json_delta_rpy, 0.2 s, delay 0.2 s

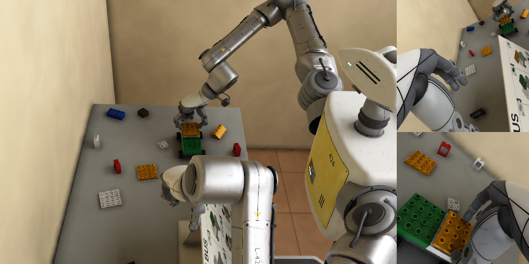R 443 -425 68, -1 0 -100, 100 7 -1, 33, tips 14 17 126, 17 85 127, 7 48 68, -11 46 60. L 479 181 370, 0 0 -100, -45 89 0, 67, tips 12 -9 134, 25 -92 136, 7 -92 135, -11 -43 71. Base. Camera 510 738 1076, -6 -75 -66, -100 3 6

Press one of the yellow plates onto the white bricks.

{"right": {"position": {"x": 0.3, "y": 1.2, "z": -0.1}, "grip": 0.17}, "left": {"grip": 0.64}}
